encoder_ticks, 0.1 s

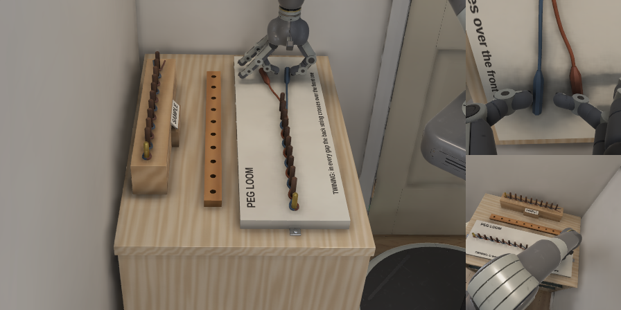R joints -5 34 1 97 -16 57 -46, 630 57 847, 0 0 -100, 80 60 0, 29, tips 0 -27 158, 30 116 164, 0 25 160, -30 122 160. Torso joints 668. Base. Camera -328 1425 1862, 50 -60 -62, -76 -65 2
1992,2435,2059,3153,1869,2694,1524,29,0,-27,158,30,116,164,0,25,160,-30,122,160,668,0,0,2048

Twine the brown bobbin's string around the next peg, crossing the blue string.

1987,2447,2079,3105,1838,2739,1458,29,0,-27,158,30,122,159,0,25,160,-30,124,157,668,0,0,2048
